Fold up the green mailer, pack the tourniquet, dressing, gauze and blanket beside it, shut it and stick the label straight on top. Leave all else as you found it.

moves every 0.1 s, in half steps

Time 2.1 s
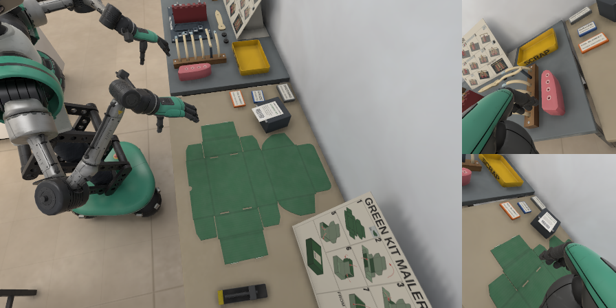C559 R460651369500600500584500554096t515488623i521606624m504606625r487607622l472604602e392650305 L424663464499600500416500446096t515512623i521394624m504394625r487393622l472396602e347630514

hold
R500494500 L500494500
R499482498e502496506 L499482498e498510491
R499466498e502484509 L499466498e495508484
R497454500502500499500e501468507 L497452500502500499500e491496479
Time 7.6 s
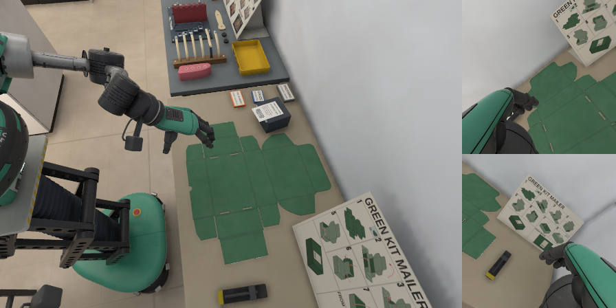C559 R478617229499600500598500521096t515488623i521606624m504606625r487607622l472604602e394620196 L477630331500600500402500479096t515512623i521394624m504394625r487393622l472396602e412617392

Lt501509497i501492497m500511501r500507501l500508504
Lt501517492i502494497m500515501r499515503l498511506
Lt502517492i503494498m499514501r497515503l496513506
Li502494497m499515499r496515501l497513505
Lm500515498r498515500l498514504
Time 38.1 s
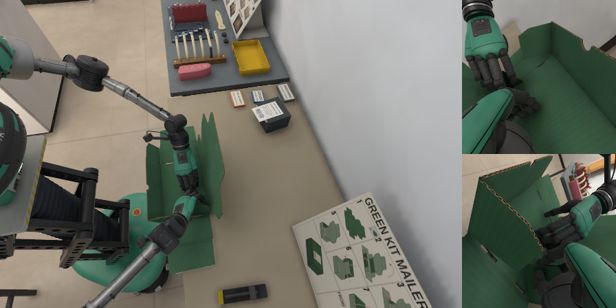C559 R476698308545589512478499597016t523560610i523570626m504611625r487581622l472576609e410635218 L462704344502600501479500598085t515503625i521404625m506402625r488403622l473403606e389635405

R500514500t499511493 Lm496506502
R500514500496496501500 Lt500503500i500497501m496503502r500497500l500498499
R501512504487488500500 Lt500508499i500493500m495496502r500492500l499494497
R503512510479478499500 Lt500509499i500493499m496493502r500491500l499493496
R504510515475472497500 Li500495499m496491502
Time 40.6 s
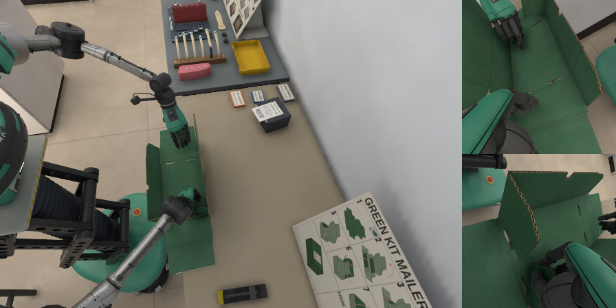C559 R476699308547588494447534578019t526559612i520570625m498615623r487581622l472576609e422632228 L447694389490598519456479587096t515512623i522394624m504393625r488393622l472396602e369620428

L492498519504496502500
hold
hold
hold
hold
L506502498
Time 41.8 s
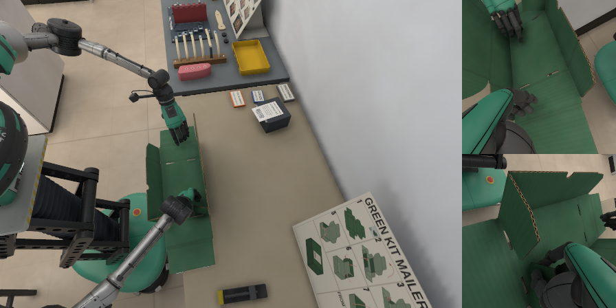C559 R476699308547588494447534578019t526559612i520570625m498615623r487581622l472576609e422632228 L446694392490597520454477586096t516518621i522390622m504401626r487398623l472401605e368619429

Li502492496m499515499r497515501l497514504
Lt500505497i501490495m500515499r498515500l498514504
Li501491495m501514498r500515499l499514503
Li501493495m501514496r501515498l501513501
Li501494496m501514496r502514497l503513501
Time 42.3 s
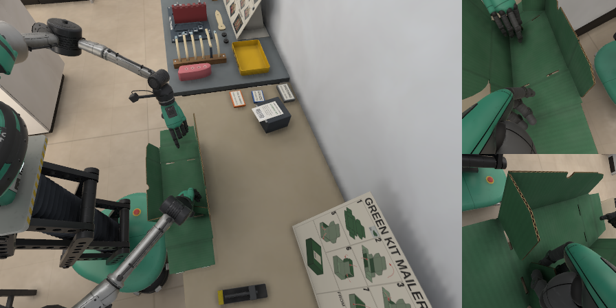C559 R476699308547588494447534578019t526559612i520570625m498615623r487581622l472576609e422632228 L446694392490597520454477586096t517530615i525376615m504427624r485426624l468426612e368619429

Li501493494m501513495r502514496l504512500
Li501492493m500513494r502513496l504512499
Li501493494m500512494r502513495l505512498
Li501490491m500511493r502513494l505512497
L501500504501498502500i501491491m500511492r502512493l505511496
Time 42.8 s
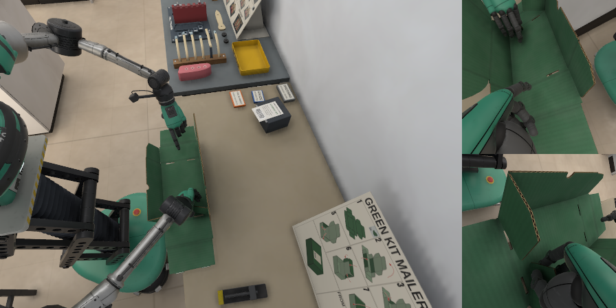C559 R476699308547588494447534578019t526559612i520570625m498615623r487581622l472576609e422632228 L446694392490597520454477586096t517531614i526366606m505446615r488446617l474444611e368619429

L492500532501490502500i501493492m500510492r501511493l505511496
L485498564504480502500m501509491r501511492l504511495
L488500581505474503500i500498498m501509491r502510491l504510494
L502502578505472503500m500508490r501510491l504507495
L523506564504472505500m500507490r501509490l503505496
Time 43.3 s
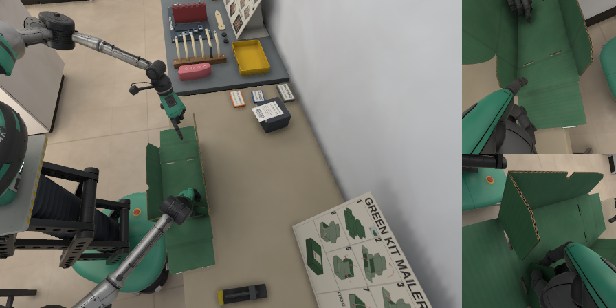C559 R476699308547588494447534578019t526559612i520570625m498615623r487581622l472576609e422632228 L443694404485597521443474578096t517531614i527356597m505462601r490465604l480462603e363615432

L545510543503474503500m500506490r501508490l503504496
L568512520501480502500m500506490r501507490
L576514498503486500500m500505490r501506490l503502497
L560510462502492499500m500503492r501504492l503501497
L530504435502494499500m500500494r500502493
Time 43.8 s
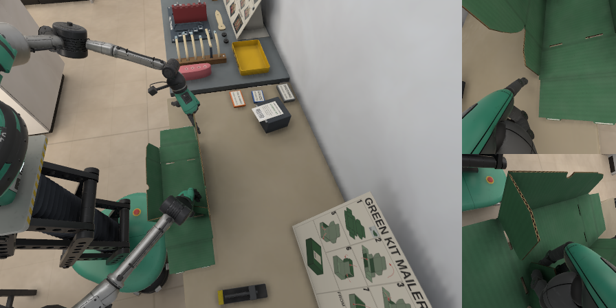C559 R476699308547588494447534578019t526559612i520570625m499615623r487581622l472576609e422632228 L457697410479596519430472566096t517531614i527356597m505472583r492476588l481468597e373620427

L483498431503486503500m500499496r500501495l502501497
L445492441506474508500m500498496r500500495l502501497
L432490447510468512500m500498496r500500495l503501497e465482520
L439484441511468517500m500498496r500499496l503501497
L452480428512474521500i502499498m500498496r500499496l503501497
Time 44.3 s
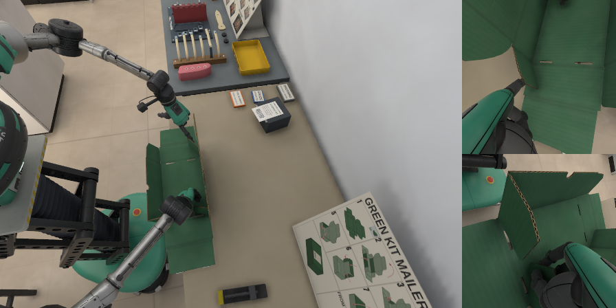C559 R476699308547588494447534578019t526559612i520570625m498615623r487581622l472576609e422632228 L446694394469593519420463548096t517531614i526356597m505469576r492476580l482471592e369619429

L462480415512478524500i502498496m500498496r500499496l502500497
L483486409509484521500i503498496m500498496r500499496l502500497
L503490408506490513500i503499498m500498497r500499496l502500497
L524496412502496506500i503500501m500497497r499499496l503501496
L540498422500498503500i501504506m500497497r499498496l503501496
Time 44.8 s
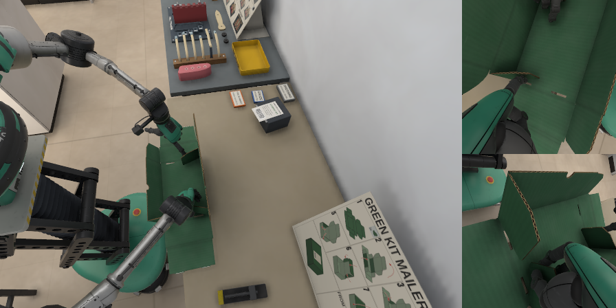C559 R476699308547588494447534578019t526559612i520570625m498615623r487581622l472576609e422632228 L441691373454587520420450534096t517531614i528355595m505466570r492474574l482472587e378625421

L559500445m500497497r499498496l503500496
L566500470i498503505m500497497r500498496l502500496
L550500488i496500500m500497497r500498496l502500496
L517500496i495496495m500497497r500498497l502500496
L474502503i495495494r499498497l502500496
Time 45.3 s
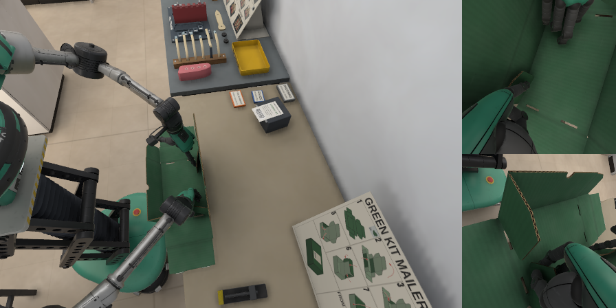C559 R476699308547588494447534578019t526559612i520570625m498615623r487581622l472576609e422632228 L452691365453586520421449534096t517531614i525361603m505460565r492471567l483473581e388628413

L445502511i497495495r499497497l502500496
L442500534500502500500i501496495r499497497l502500496
L454496555501504502500i505496495r500497497l502500496
L468492572503508507500r500497497l502499496e464466542
L476486578504512512500i502500500r500497497l501499496
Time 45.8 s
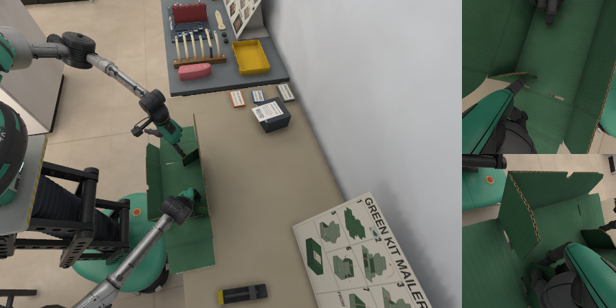C559 R476699308547588494447534578019t526559612i520570625m498615623r487581622l472576609e422632228 L440690375453586522422448536096t517531614i527354594m505460564r491466562l483473575e377624423

L479478579507516515500i500501500r499497498l501499496
L471476575511516520500i500501501r499497498l501499496
L456476569512514521500i500501501l501499496
L438484560512510521500l501499496
L422494540509506518500l501499496
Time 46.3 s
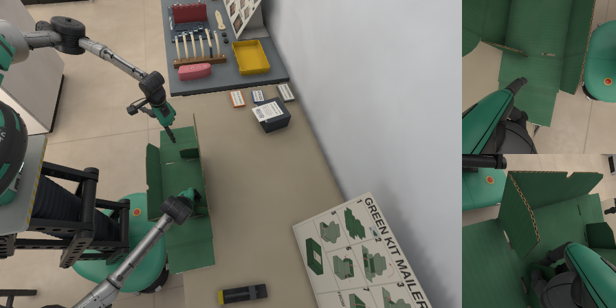C559 R476699308547588494447534578019t526559612i520570625m498615623r487581622l472576609e422632228 L429684394445576535436434540096t517531614i527356596m505460564r490462558l482472569e371616429

L411506518508504514500l501499496
L408526497l501498496
L414542479
L445538451l500498497
L484522433l500498497
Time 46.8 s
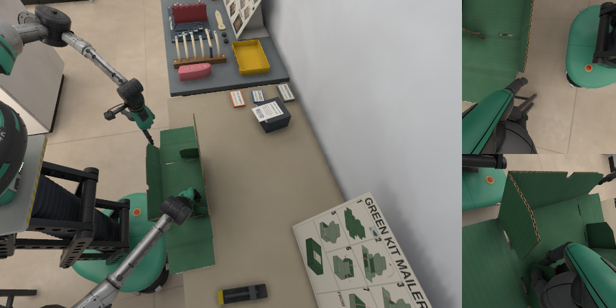C559 R476699308547588494447534578019t526559612i520570625m498615623r487581622l472576609e422632228 L408690393441571539440430538096t517531614i527356596m505460564r490462558l482469564e360613433

L531498446l500498497
L567478472l500498497
Ri501488497m502499502 L588468478i505495493l500498497
R498524494 L586468469i509494492l500498497
L572474449i512493491l500498497e574522461
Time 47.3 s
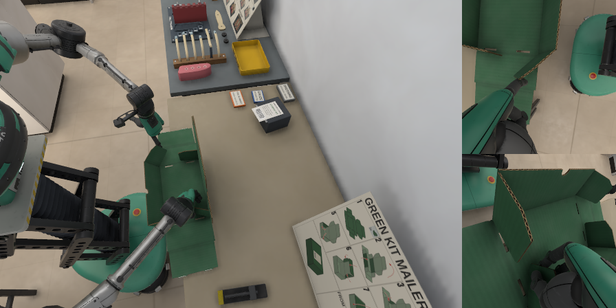C559 R477699307547588494446534577018t526558613i520569625m502612623r487581622l472576609e422632228 L421686384441571538440430538096t517531614i528356596m505460564r490462558l480466559e372620427

L560484434i509495493l500498497e571522458
L536496420i502498497l500498497
L512506416i493502503l500497498
L483518421i489503504
L463528435i489506507
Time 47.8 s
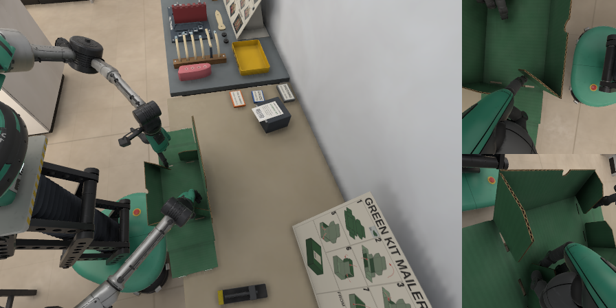C559 R477699307547588494446534577018t526558612i520569625m501612623r487581622l472576609e422632228 L427685365441571539440429538096t517531614i527355594m505460564r490462558l479462555e385627417

L469522461i490508508
L491508489i496508508
L523488522i505505505
L543476547i511499500
L538474570i511495495
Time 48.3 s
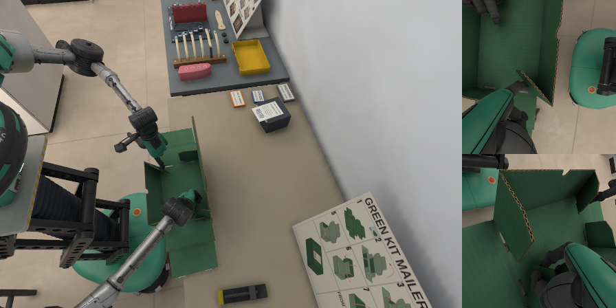C559 R477699307547588494446534577018t526558613i520569625m501612623r487581622l472576609e422632228 L427686364441571539440430538096t517531614i524362603m505460564r490462558l479462555e385627416

L517480581i511493492
L492486586i502495495
L474492583i497498498
L468496578495494491500i495501501
L471502569489488480500
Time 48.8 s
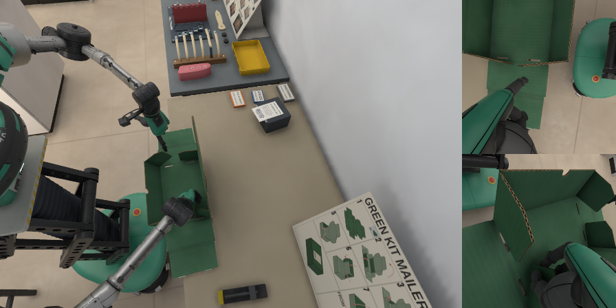C559 R477699307547588494446534577018t526558613i520569625m501612623r487581622l472576609e422632228 L426682383441571538440430538096t517531614i529356596m505460564r490462558l479462555e373619427

L480506555486484473500
L489510537485484471500
L496510524483484470500
L500512516484484474500
L502508509489490483500
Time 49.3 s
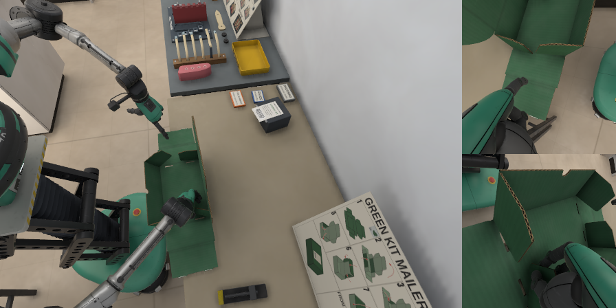C559 R477699307547588494446534577018t526558613i520569625m501612623r487581622l472576609e422632228 L422684393457588521420452537096t517531614i527357597m505460564r490462558l479462555e355607436

hold
hold
hold
L489506496499492486500t498476510i495530524m500492538r499497536l502504524
R498524494489500499500 L472512491496486473500t498481509i494535527m499445562r497461563l498483549
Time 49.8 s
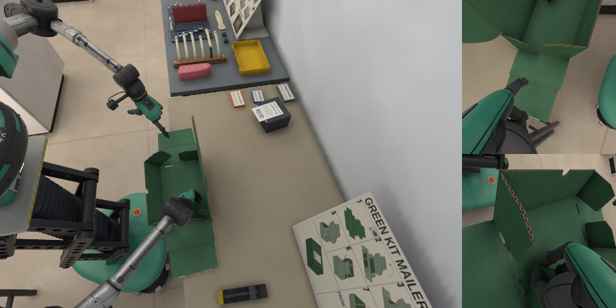C559 R477699307547588494446534577018t526558612i520569625m502612623r487581622l472576609e422632228 L422686393464592516415460534096t516526617i526363604m503462574r490465567l480465561e352604437

L461516490494484467500i495527519m503435552r496435556l493442547
R496524495489500499500 L462518487494484467500i498514507m499446519r499442524l491433521
R497524497489498499500 L466520486494484467500m497478500r500472501l496459499
L469522487492486465500m498493499r501486498l500487495
L470522488492486465500l500493496
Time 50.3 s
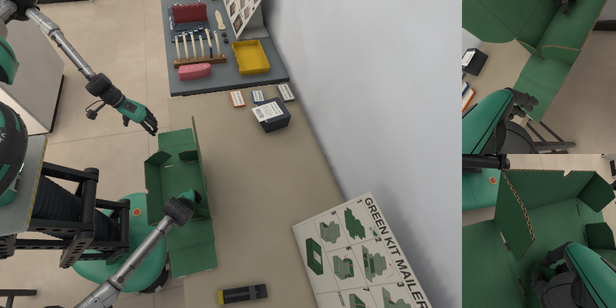C559 R477699307547588495445534576017t526558612i520569625m501611623r487581622l472576609e422632228 L414690390488599508404486524096t515512623i521394624m505395626r488400623l472402605e342592438

R498524494489500499500 L472524487491486466500r500495499
R498524494489498499500 L476524486492486465500l500497498
L480526488492486465500
L484528487492486465500l500499500
R498524494489498499500 L488530489492486465500
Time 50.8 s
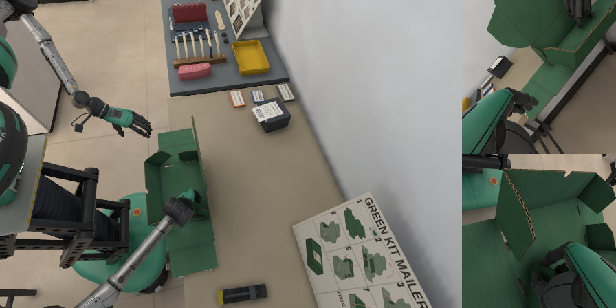C559 R477699307547588495444534575017t526558612i520569625m500611624r487581622l472576609e422632228 L407697386521598502403520511096t515512623i521394624m504394625r488393622l472396602e339595438

L492530491492488465500
L497530493493490462500
R495524494489498499500 L501536494494490464500
L505544493495490463500e500580472
L508556494498490463500e505590462
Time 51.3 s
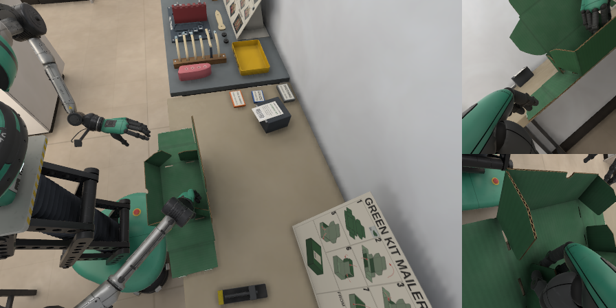C559 R477699307548588496443534574017t526558612i520569625m500611624r487581622l472576609e422632228 L407705384551586499414551500096t515512623i521394624m504394625r488393622l472395602e338612433

R498524494489498499500 L512564496501492463500
L513576500502492465500
L515578503504492466500
L513552503504496479500
R497524493 L513520503504498492500
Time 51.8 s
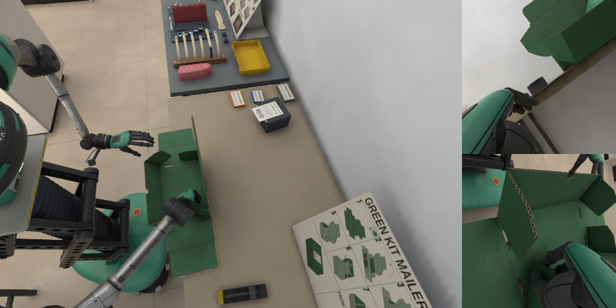C559 R477699307548588496442535574017t526558612i520569625m499611624r487581622l472576609e422632228 L410720383573568503432573496096t515512623i521394624m504394625r488393622l472395602e340635419

L530502509
L553496514500500503500
L556474512495504504500
L543448506491508505500
R495524494490498500500 L526426497489512506500
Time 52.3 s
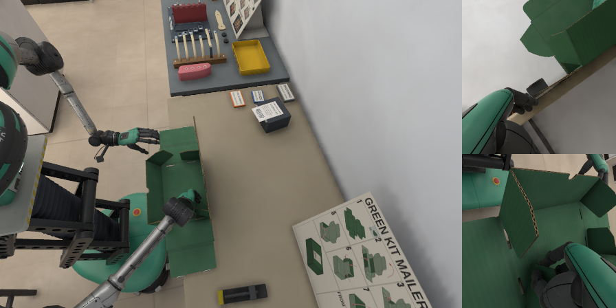C559 R477699307548588496442535574016t526558612i519569625m498610624r487581622l472576609e422632228 L420716385573568500432573496096t515512623i521394624m504396625r488393622l472395602e343632422

L518412491486512508500m501498500
R495522494 L515410480487506513500m501497500
L520412471488496514500
L524424460488482514500i501495499
L526436453486472514500i501495498
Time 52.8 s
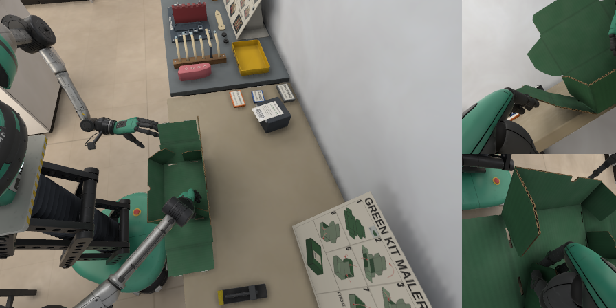C559 R477699308548588496442535574016t526559612i519569625m498609624r487581622l472576609e422632228 L424695380566575494425565488096t515512623i521396625m505393625r488393622l472395602e341618431

L526448446486466514500i501496499m499500500
L526456440489466512500i501495499m499501500e516554472
L525468429496468501500e521582450
L524476419502468493500e524602424
L523484423504466492500
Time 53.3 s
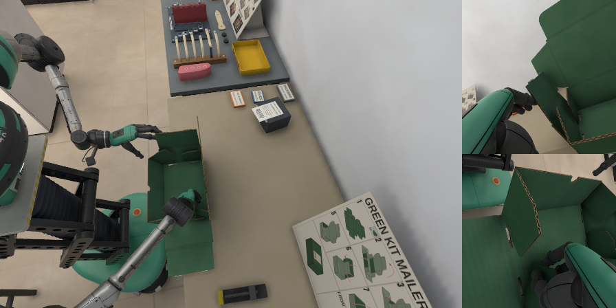C559 R477699308548588496442535574016t526559612i519569625m498609624r487581622l472576609e422632228 L430685364563578506430560461096t515512623i521393624m504394625r488393622l472395602e345633421

L521492437503464497500
L530496463500472503500
L540494486495484507500i501499500
L548494505493496508500
L547494511493502508500
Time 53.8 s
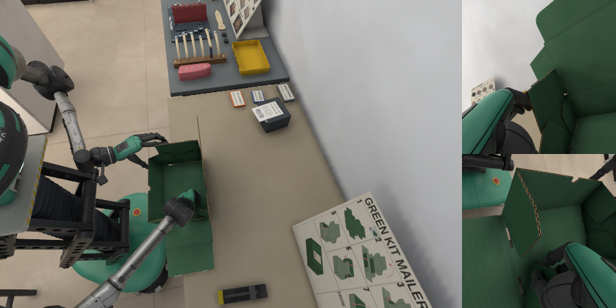C559 R477699307548588496442535574016t526559612i519569625m497609624r487581622l472576609e422632228 L438683356559579517438558447096t515512623i522392623m504394625r488393622l472395602e350647406

L532496508497502505500i500501500
hold
hold
L503500500
Li500501501
hold
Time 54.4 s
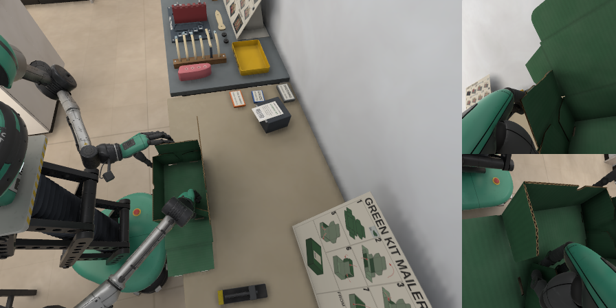C559 R477699307548588496442535574016t526559612i519569625m497609624r487581622l472576609e422632228 L442683357557581515436555447096t515513623i521393624m504394625r488393622l472395602e352646406

L503502500
L503502503t501499500
hold
hold
Li499501500
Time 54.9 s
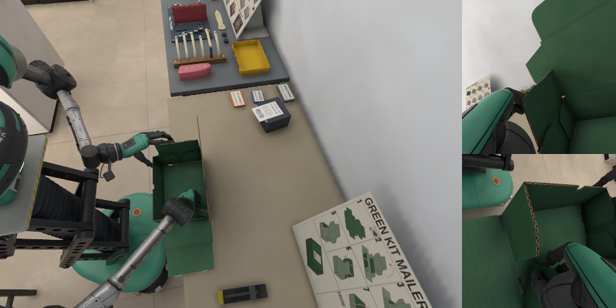C559 R477699307548588496442535574016t526559612i519569625m497609624r487581622l472576609e422632228 L442683357557581516436555447096t515513622i521394624m504394625r488393622l472395602e352646407

L502500499501500502500
Lt500498501
hold
hold
hold
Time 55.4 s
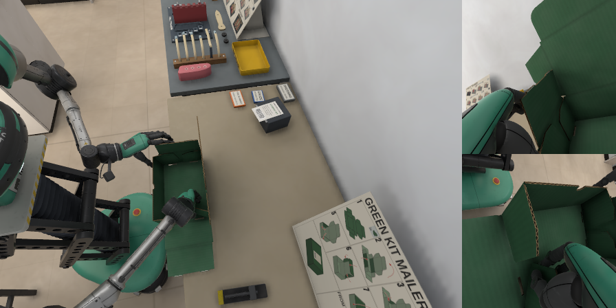C559 R477699307548588496442535574016t526559612i519569625m497609624r487581622l472576609e422632228 L442683357556581516435555447096t515512623i520395624m504394625r488393622l472395602e352646406

L511502501499516498500i501501500
L520502502497532497500i501502501
L524504501500540500500t501498500i501503501e508458555
L524504498505538503500i500504501e513460548
L523502494511536507500
